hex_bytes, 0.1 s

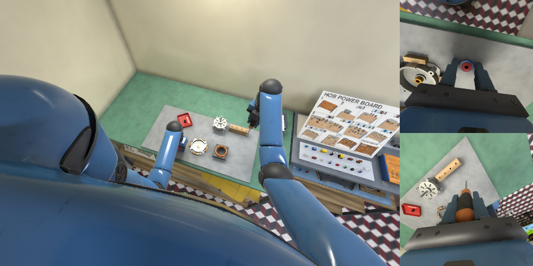R 261 671 440, 0 100 -1, 71 0 -71, 30. L -118 887 402, 0 100 0, -94 0 33, 39. Base. Head 25 60. Camera 912, 0 87 49, 100 0 0

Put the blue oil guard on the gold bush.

800800800800800800BD58008008008008008009E7800800800800800
